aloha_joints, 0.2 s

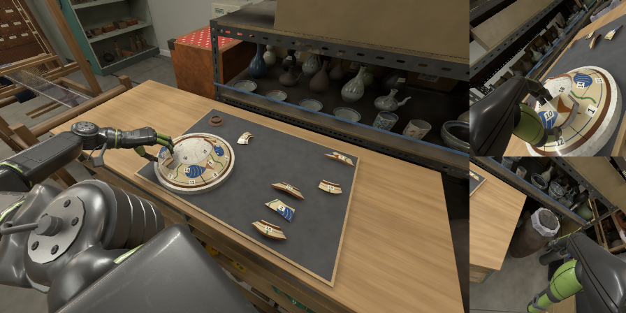R joints 47 94 -6 129 96 -91 39, 331 -353 364, 0 0 -100, 100 0 0, 96, tips 15 -12 123, 21 106 124, 4 106 125, -13 107 122, -28 104 102. L joints 112 129 -121 87 143 -57 -92, 243 584 97, 42 -14 -90, -82 37 -44, 47, tips 15 -15 124, 24 -78 125, 7 -77 125, -10 -42 56, -22 -41 51. Torso joints 422. Base. Head 46 46. Camera 75 58 593, 49 50 -72, 71 -70 0
[1.952, 2.259, -2.103, 1.515, 2.501, -0.988, -1.601, 0.49, 0.015, -0.015, 0.124, 0.024, -0.078, 0.125, 0.007, -0.077, 0.125, -0.010, -0.042, 0.056, -0.022, -0.041, 0.051, 0.824, 1.632, -0.100, 2.254, 1.668, -1.593, 0.676, 1.00, 0.015, -0.012, 0.123, 0.021, 0.106, 0.124, 0.004, 0.106, 0.125, -0.013, 0.107, 0.122, -0.028, 0.104, 0.102, 0.422, 0.000, 0.000, 0.000, 0.795, 0.800]

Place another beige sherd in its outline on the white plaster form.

[1.953, 2.254, -2.107, 1.515, 2.499, -0.982, -1.600, 0.33, 0.016, -0.027, 0.123, 0.024, -0.073, 0.125, 0.006, -0.071, 0.124, -0.010, -0.041, 0.057, -0.021, -0.041, 0.051, 0.824, 1.633, -0.101, 2.254, 1.668, -1.592, 0.676, 1.00, 0.015, -0.012, 0.123, 0.021, 0.106, 0.124, 0.004, 0.106, 0.125, -0.013, 0.107, 0.122, -0.028, 0.104, 0.102, 0.422, 0.000, 0.000, 0.000, 0.793, 0.800]
